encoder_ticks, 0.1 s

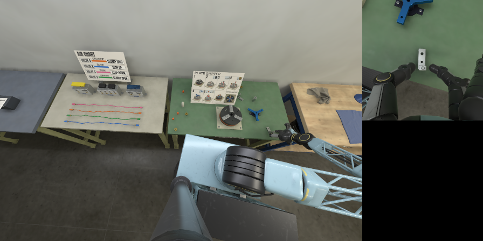R joints 94 79 41 103 -58 14 40, 480 -475 51, 46 16 -88, 42 -91 5, 32, tips 0 -29 176, 30 125 157, 0 26 178, -30 116 164. Torso joints 845. Camera -4 216 1072, 37 9 -92, 23 -97 0
3117,2951,2514,3224,1392,2208,2500,32,0,-29,176,30,125,157,0,26,178,-30,116,164,845

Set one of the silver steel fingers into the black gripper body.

3116,2951,2513,3223,1392,2208,2500,29,0,-26,176,30,124,157,0,24,178,-30,125,157,845
